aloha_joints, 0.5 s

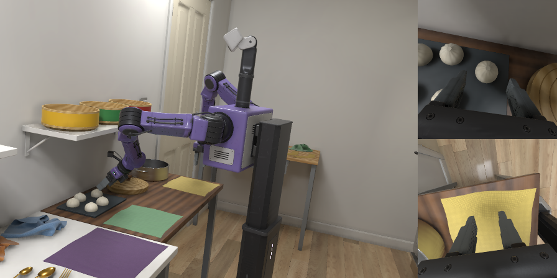R joints 130 -4 -27 113 -138 35 9, 419 -394 907, 0 0 -100, -99 -17 0, 40. L joints 95 40 50 104 -132 -63 -56, 588 209 874, 66 11 -74, 17 -99 0, 72. Torso joints 813. Base. Camera -567 1549 1457, 43 -88 -18, -88 -45 11
[1.660, 0.692, 0.869, 1.810, -2.301, -1.098, -0.972, 0.76, 2.265, -0.071, -0.478, 1.977, -2.417, 0.618, 0.162, 0.42, 0.813, 0.000, 0.000, 0.000]

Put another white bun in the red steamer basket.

[1.575, 0.591, 0.858, 1.592, -2.339, -0.961, -1.010, 0.70, 2.266, -0.071, -0.478, 1.978, -2.416, 0.618, 0.162, 0.42, 0.813, 0.000, 0.000, 0.000]
